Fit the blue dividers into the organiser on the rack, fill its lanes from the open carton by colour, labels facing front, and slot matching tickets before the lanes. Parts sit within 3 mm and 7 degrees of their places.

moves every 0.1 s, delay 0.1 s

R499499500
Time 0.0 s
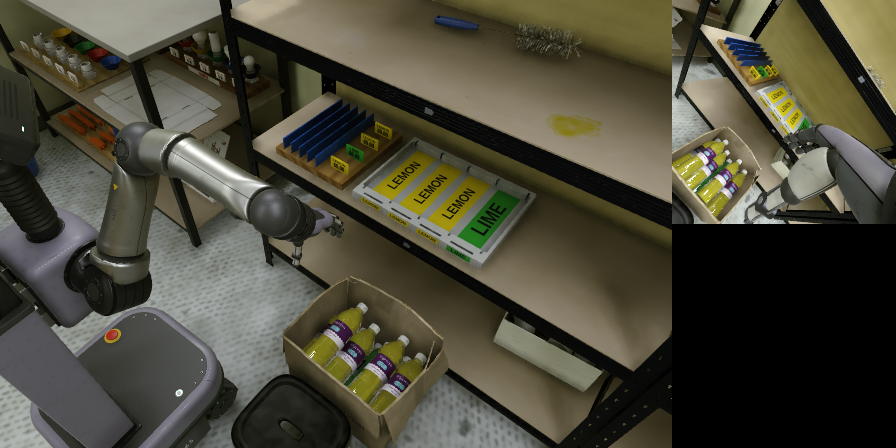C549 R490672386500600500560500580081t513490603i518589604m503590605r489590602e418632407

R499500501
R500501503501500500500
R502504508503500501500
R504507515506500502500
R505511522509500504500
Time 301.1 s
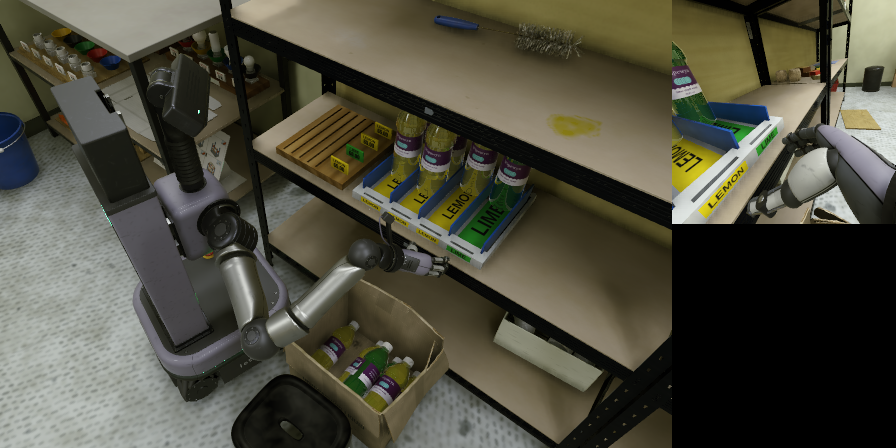C549 R553731423539559570584508446076t513495604i518584605m503583605r489584602e455740374

R462544472489493523500
R462545476489494523500
R463546479489494522500
R463547482488495522500
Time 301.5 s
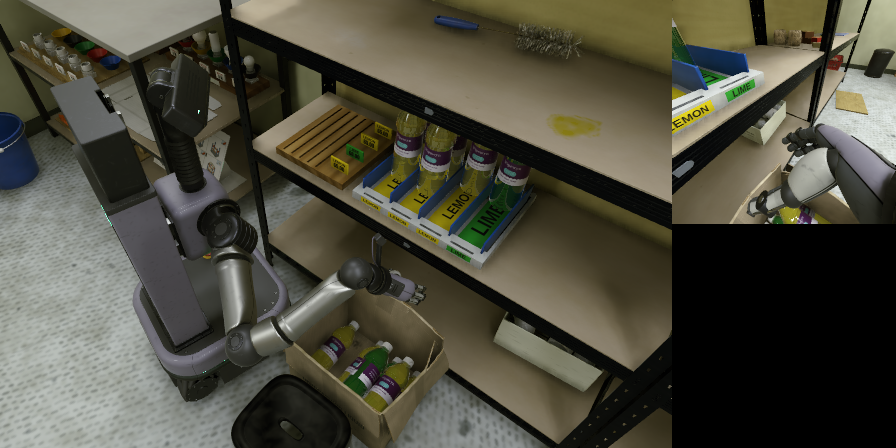C549 R540746414518574565584523451076t513495604i518584605m503583605r489584602e448742373

R463548486488495522500
R463549490487495522500e486492497
R463550493487495522500e487490497
R464551494486496522500
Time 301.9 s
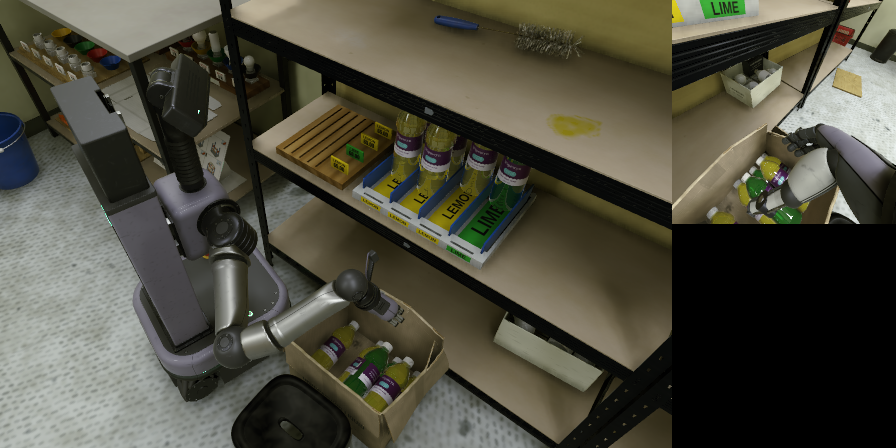C549 R529760409498583556580535451076t513495604i518584605m503583605r489584602e443742372

R465550495486496521500
R470543496488497518500
R475534498491497514500
R485521499494498509500
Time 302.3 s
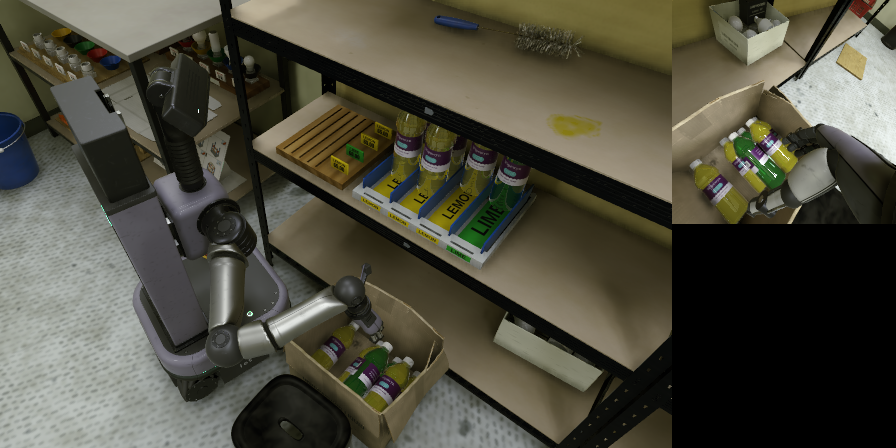C549 R516777407474587542572546448076t513495604i518584605m503583605r489584602e440738371

hold
R497503500
hold
hold
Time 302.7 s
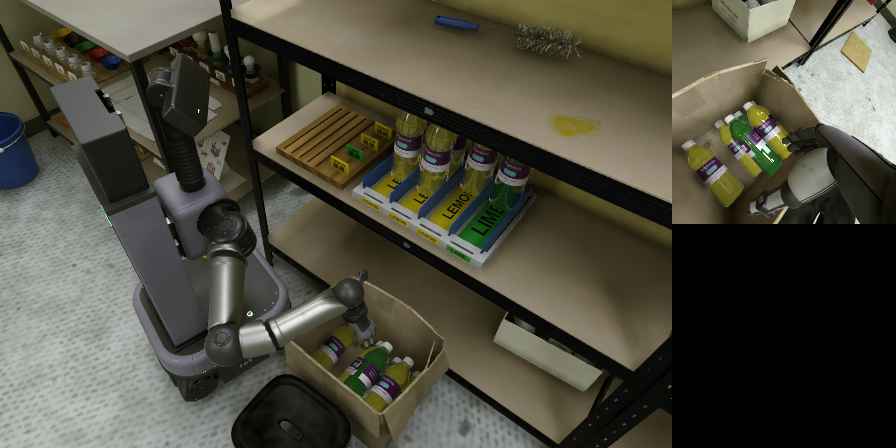C549 R513781406469587538570548448076t513495604i518584605m503583605r489584602e440737371

hold
hold
hold
R501500501
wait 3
R500500501
R500504501e500505500
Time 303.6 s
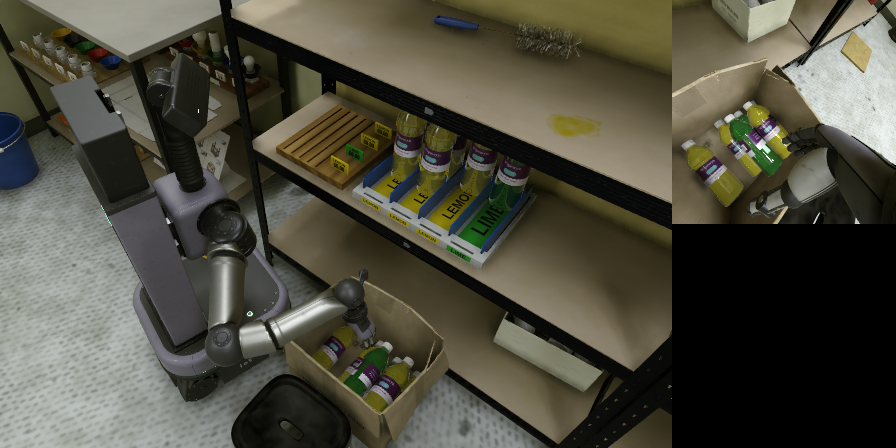C549 R513782406469587538570548448076t513495604i518584605m503583605r489584602e441737371

R500513501e500512500
R500522501e500519500
R500528500e500523500
R500529500e500525500
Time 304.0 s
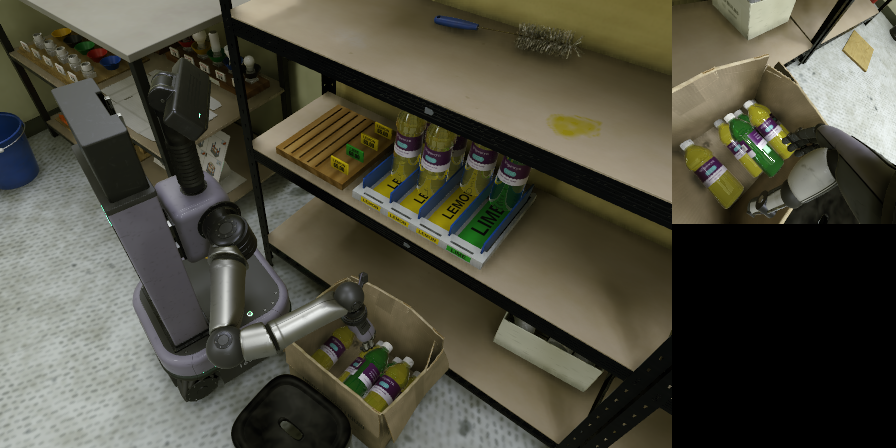C549 R513788406469587538570548448076t513495604i518584605m503583605r489584602e441742371

R500526500e500526500
R500519501e500526500
hold
hold
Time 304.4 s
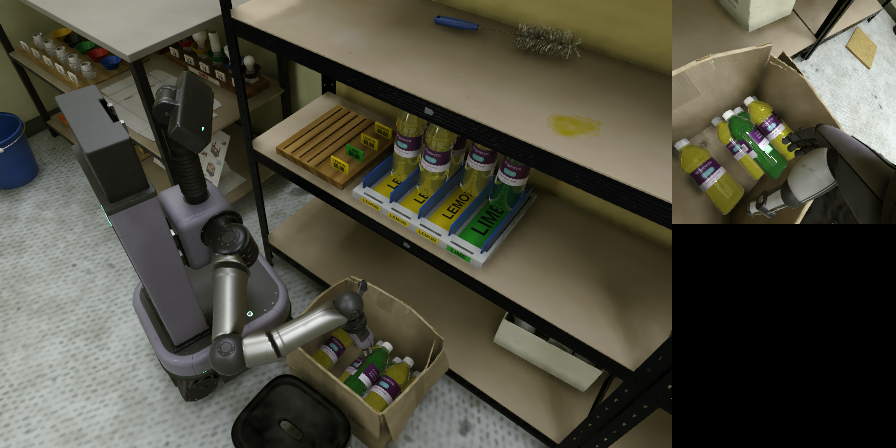C549 R513795406469587538570548448076t513495604i518584605m503583605r489584602e441750371

R500500500
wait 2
R504509498498500499500i500499500
R509520495496500497500
R516537490493501496500
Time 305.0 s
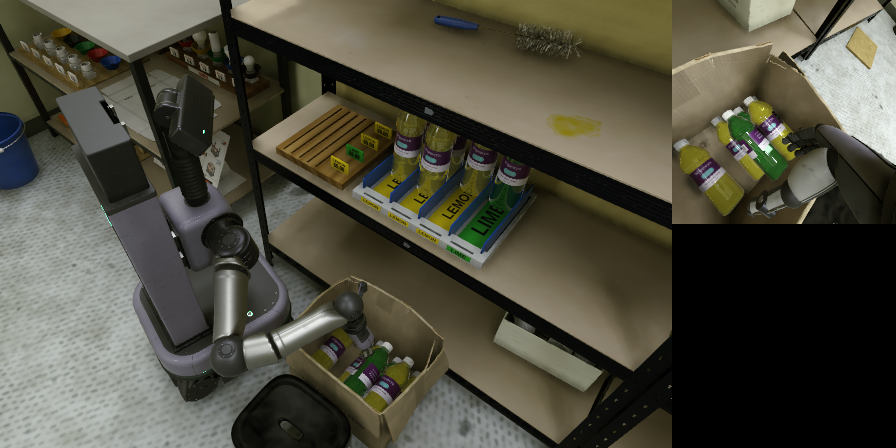C549 R514796406469587538570548447076t513495604i518584605m503583605r489584602e441750371

R522549486491501494500
R525557483489501493500
R527560483489501492500
R527561482489501492500
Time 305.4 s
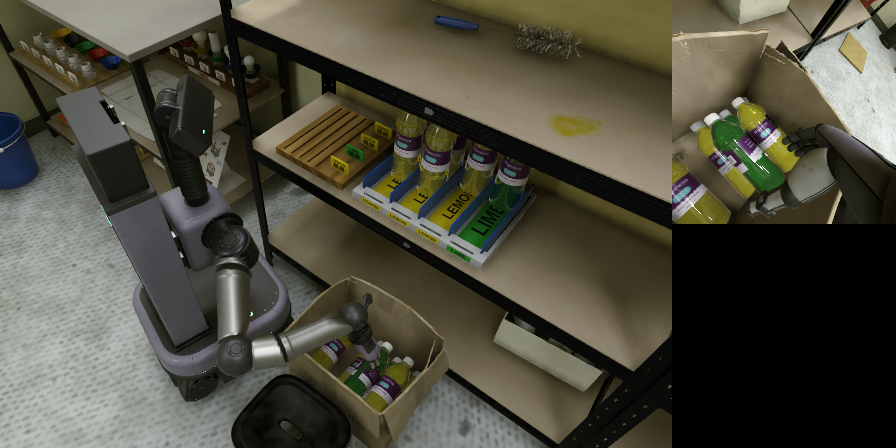C549 R521812401475592529572538442076t513495604i518583605m503583605r489584602e447750372

R527562482488501492500
R527561482488501492500
R526559483488501492500
R522549484490501493500
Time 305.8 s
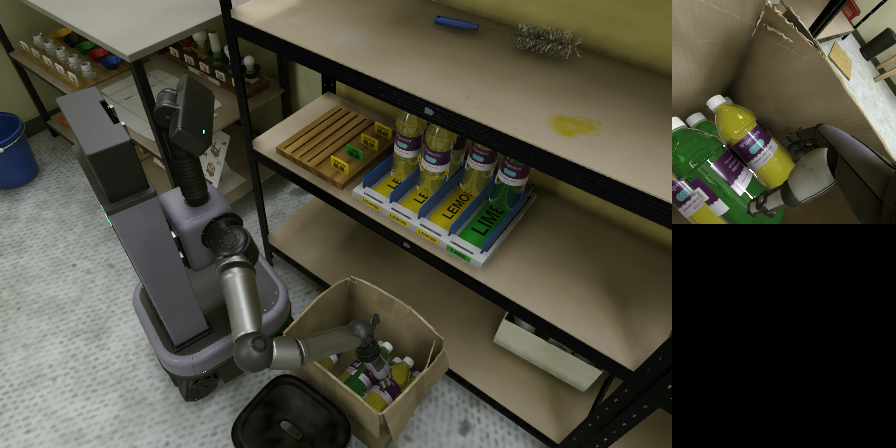C549 R530832395483597518574525438076t513495604i518583605m503583605r489584602e459750375

R517537486492500494500
R511521491494500495500
R506510495
hold
